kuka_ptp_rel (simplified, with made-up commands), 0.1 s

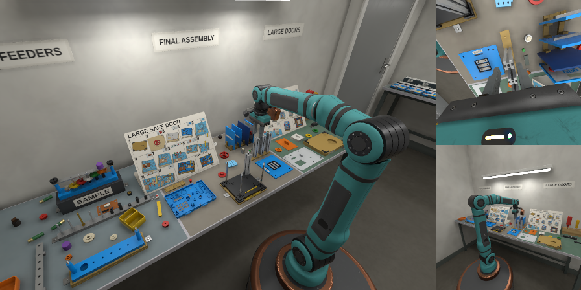R joints 25 -7 109 0 78 79, 532 -216 165, 0 0 -100, 97 -24 0, 34. Base. Camera 13 672 771, 56 -61 -56, -73 -68 1

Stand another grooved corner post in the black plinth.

PTP_REL {A1 -0.05, A2 0.09, A3 0.30, A4 0.00, A5 -0.39, A6 0.05}
